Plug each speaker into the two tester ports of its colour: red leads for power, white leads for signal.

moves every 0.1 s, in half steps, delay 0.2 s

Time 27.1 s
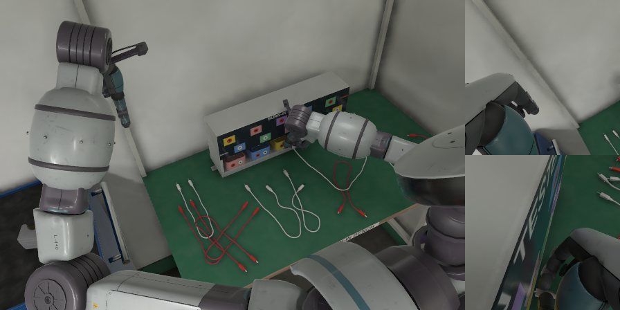C547 R533784527453586519586541531000t522546632i530569636m509555583e629725444 L415643435500600499544499410083t522514652i522374654m508445593e408664329

Rt503515493
Rt503511495i498487492
R500504502t502504498i503495497m500500501
R500502500t501499500i503500499
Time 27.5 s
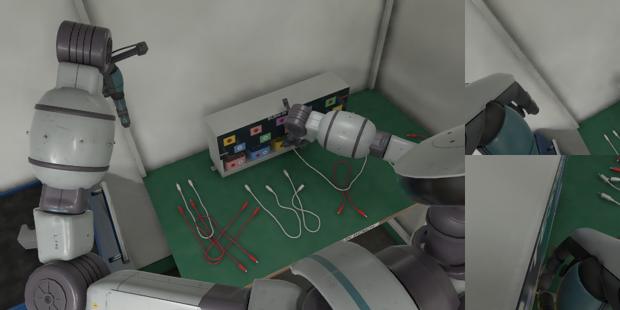C547 R532784528452586519586541531000t522545633i528569636m509555581e628724445 L415643435500600499544499410083t522514652i522374654m508445593e408664329

Ri501501500
R500500502t499499500
R500500500t499498500i501502500
R500500500t500496500i500506500m500500503
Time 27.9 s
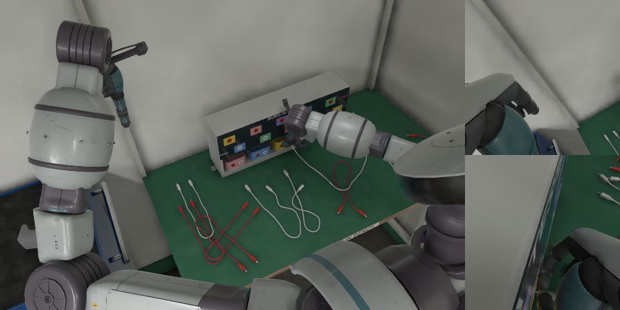C547 R532784528453586519586541531000t524545633i533569636m509555582e629724444 L414643435500600499544499410083t522514652i522374654m508445593e408664329

R503500496494494497500t500494500i497509500m500499506
R505500491488490496500t501497500i494508500m500500507
R508498487483486494500t501500501i494502500m500500507
R508498483479482491500i497499500
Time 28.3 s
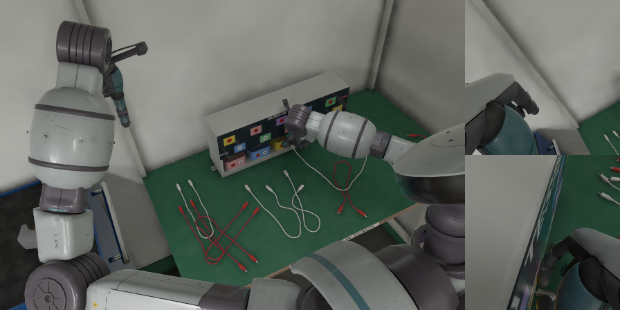C547 R533784527453587517586541532004t523541633i533574636m509554585e629724444 L414644435500600499544499410083t522514652i522374654m508445593e408664329

R508496483477482491500t500501500i498498500m500500503
R508498485479484491500
R505500491487488494500
hold
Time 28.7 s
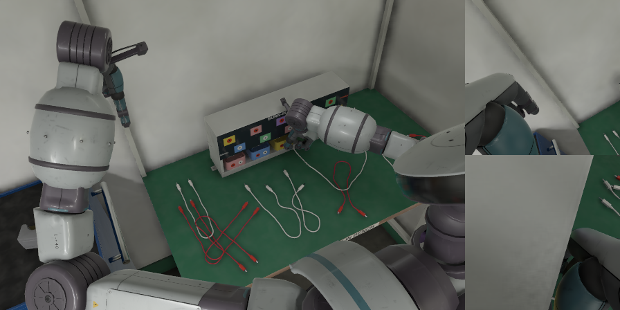C547 R535784523457590499584541536005t524540634i527576636m509554592e628722446 L414644435500600499544499410083t522514652i522374654m508445593e408664329

hold
hold
hold
Rt500501500i500498500
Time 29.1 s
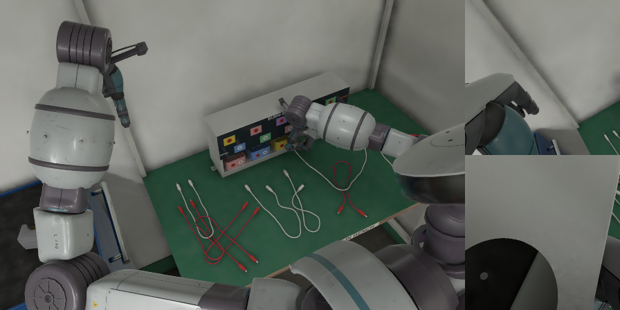C547 R535784521459591492583541538005t524540633i526576636m509554592e627721447 L414644435500600499544499410083t522514652i522374654m508445593e408664329

Rt500504500i500495500
Ri501495500
Rt500504500i501495500
Rt500503500i501495500
Rt500503500i500495500
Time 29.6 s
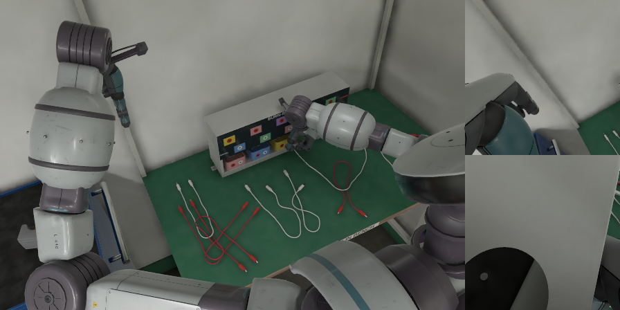C547 R535784521459591492583541538000t524543633i527572636m509554592e627721447 L414644435500600499544499410083t522514652i522374654m508445593e408664329

Rt500504500i500496500
Rt500504500
Rt500500499i500499499
R500500502t501501498i501496497m500500499
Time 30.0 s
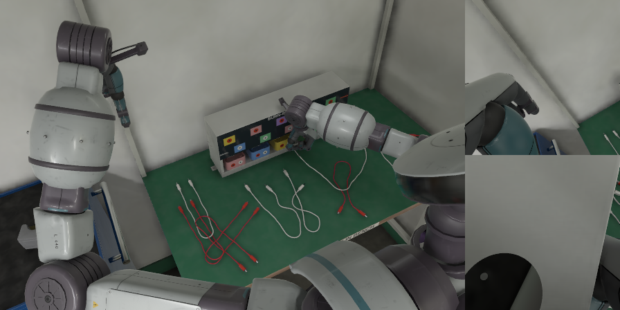C547 R535784521459591492583541538000t524547633i527567636m509554592e627721447 L414644435500600499544499410083t522514652i522374654m508445593e408664329

Rt501504497i501494496m500500496
Rt501506497i501494497
R500496500m500500496
Rm500500496
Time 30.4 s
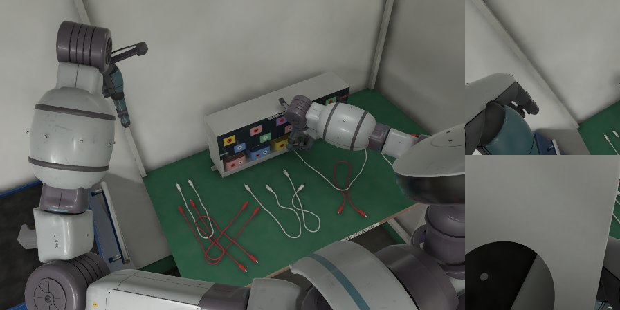C547 R535784522459591492583541538000t524547633i528566635m509554590e627721447 L414644435500600499544499410083t522514652i522374654m508445593e408664329

Rm500500496
Rm500500496
hold
Rt501508496i501493496m500500496
